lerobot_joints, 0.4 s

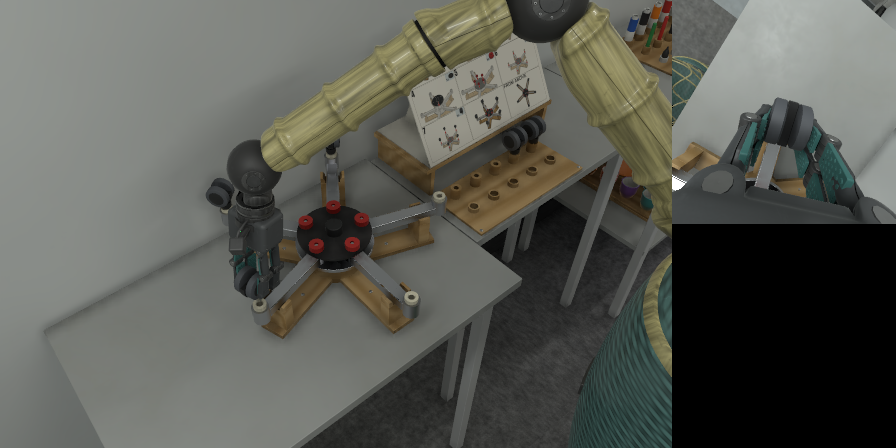R joints 138 -2 36 89 -17 -50 -52, 753 138 175, 0 18 -98, 100 0 0, 41. Torso joints 532. Camera 192 629 1033, 43 -56 -71, -82 -57 -4
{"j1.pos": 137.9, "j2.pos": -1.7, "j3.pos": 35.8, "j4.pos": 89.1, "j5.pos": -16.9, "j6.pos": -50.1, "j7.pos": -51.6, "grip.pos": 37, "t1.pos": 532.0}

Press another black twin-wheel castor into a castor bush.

{"j1.pos": 136.9, "j2.pos": -2.1, "j3.pos": 35.4, "j4.pos": 89.7, "j5.pos": -17.3, "j6.pos": -48.4, "j7.pos": -51.5, "grip.pos": 28, "t1.pos": 532.0}
